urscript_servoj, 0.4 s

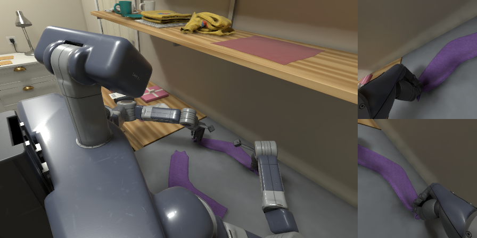R joints 30 66 -71 78 47 -65 22, 630 -106 837, 4 1 -100, 94 33 4, 0, tips 13 40 124, 22 48 125, 2 48 126, -12 47 122, -28 49 109. L joints 40 71 -86 96 33 -84 74, 566 183 833, 4 2 -100, -94 -33 -4, 0, tips 16 -41 124, 21 -49 125, 5 -46 125, -12 -47 122, -28 -49 109. Torso joints 480. Base. Camera -33 -331 1495, 54 62 -57, 77 -64 4
servoj([0.5303, 1.1498, -1.2414, 1.3544, 0.8270, -1.1281, 0.3920]) # right
rq_move(255) # right
set_thumb([0.013, 0.040, 0.124]) # right
set_index([0.022, 0.048, 0.125]) # right
set_middle([0.002, 0.048, 0.126]) # right
set_ring([-0.012, 0.047, 0.122]) # right
set_little([-0.028, 0.049, 0.109]) # right
servoj([0.7045, 1.2417, -1.5083, 1.6761, 0.5846, -1.4641, 1.2908]) # left
rq_move(255) # left
set_thumb([0.016, -0.041, 0.124]) # left
set_index([0.021, -0.049, 0.125]) # left
set_middle([0.005, -0.046, 0.125]) # left
set_ring([-0.012, -0.047, 0.122]) # left
set_little([-0.028, -0.049, 0.109]) # left
set_torso([0.480])
set_base([0.000, 0.000, 0.0000])

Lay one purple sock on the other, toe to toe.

servoj([0.4941, 1.3443, -1.1416, 1.3854, 0.9752, -1.3426, 0.4345]) # right
set_thumb([0.021, 0.082, 0.100]) # right
set_index([0.018, 0.025, 0.112]) # right
set_middle([0.006, 0.035, 0.118]) # right
set_ring([-0.012, 0.048, 0.122]) # right
set_little([-0.027, 0.049, 0.109]) # right
servoj([0.6707, 1.3888, -1.3577, 1.6855, 0.7692, -1.5960, 1.2278]) # left
rq_move(254) # left
set_thumb([0.022, -0.081, 0.099]) # left
set_index([0.018, -0.025, 0.113]) # left
set_middle([0.005, -0.035, 0.119]) # left
set_base([0.000, 0.000, -0.0002])
